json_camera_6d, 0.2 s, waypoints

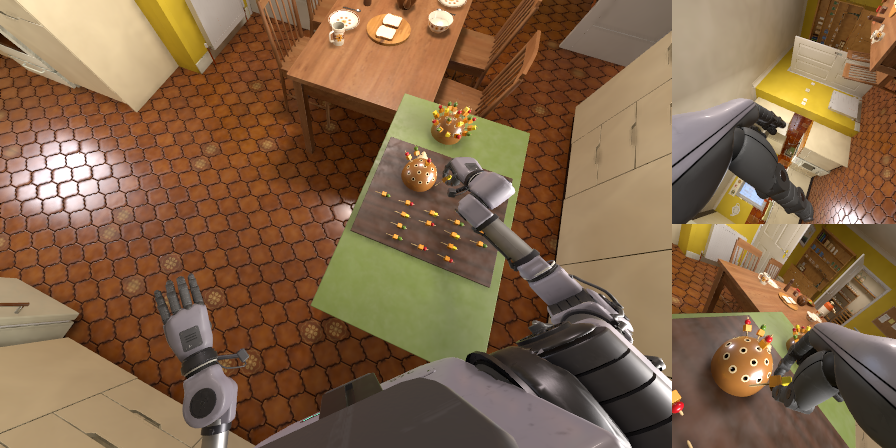R 387 -160 780, 3 15 99, -4 -99 15, 2, tips 13 33 124, 21 56 125, 5 45 63, -12 43 56, -28 40 51. L -355 186 549, -63 -27 73, -1 94 34, 96, tips 15 12 123, 26 -105 124, 5 -106 125, -16 -106 122, -40 -102 103. Base. Camera 840, 0 -31 -95
{"right": {"position": [0.387, -0.160, 0.780], "rotation": [-0.999, 0.041, 0.029, -0.037, -0.989, 0.146], "gripper": 0.002, "thumb": [0.013, 0.033, 0.124], "index": [0.021, 0.056, 0.125], "middle": [0.005, 0.045, 0.063], "ring": [-0.012, 0.043, 0.056], "little": [-0.028, 0.040, 0.051]}, "left": {"position": [-0.355, 0.186, 0.549], "rotation": [0.776, -0.209, 0.595, -0.009, 0.940, 0.342], "gripper": 0.096, "thumb": [0.015, 0.012, 0.123], "index": [0.026, -0.105, 0.124], "middle": [0.005, -0.106, 0.125], "ring": [-0.016, -0.106, 0.122], "little": [-0.040, -0.102, 0.103]}, "base": [0.000, 0.000, 0.000]}

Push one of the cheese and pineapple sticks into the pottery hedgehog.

{"right": {"position": [0.384, -0.253, 0.825], "rotation": [-0.880, 0.402, 0.253, -0.394, -0.915, 0.083], "gripper": 0.000, "thumb": [0.020, 0.058, 0.114], "index": [0.019, 0.031, 0.112], "middle": [0.005, 0.045, 0.063], "ring": [-0.012, 0.043, 0.056], "little": [-0.027, 0.039, 0.052]}, "left": {"position": [-0.355, 0.186, 0.550], "rotation": [0.777, -0.209, 0.594, -0.009, 0.940, 0.342], "gripper": 0.096, "thumb": [0.015, 0.012, 0.123], "index": [0.026, -0.105, 0.124], "middle": [0.005, -0.106, 0.125], "ring": [-0.016, -0.106, 0.122], "little": [-0.040, -0.102, 0.103]}, "base": [0.000, 0.000, 0.000]}
